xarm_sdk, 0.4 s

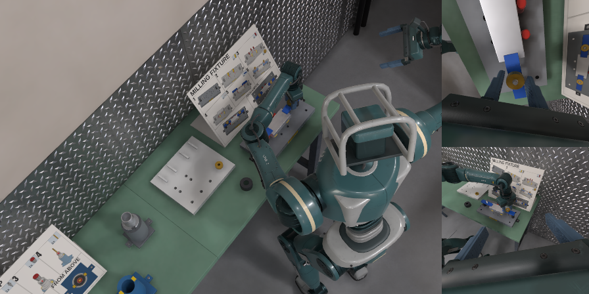R 317 -352 401, 61 60 -52, 77 -60 21, 110. L 498 -101 91, 0 0 -100, 99 -13 0, 40. Base. Camera -376 571 1721, 46 -18 -87, -53 -84 -11
right.set_servo_cartesian([316.7, -352.1, 401.3, 158.2, -56.2, 70.2])
right.set_gripper_position(850)
left.set_servo_cartesian([497.6, -100.7, 91.0, 180.0, 0.1, 82.8])
left.set_gripper_position(313)
base.move(0.0, 0.0, 0.0)

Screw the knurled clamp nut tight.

right.set_servo_cartesian([316.7, -352.0, 401.0, 158.2, -56.2, 70.2])
left.set_servo_cartesian([497.8, -100.7, 90.9, 180.0, 0.1, 82.9])
left.set_gripper_position(158)
base.move(-0.2, 0.1, 0.0)
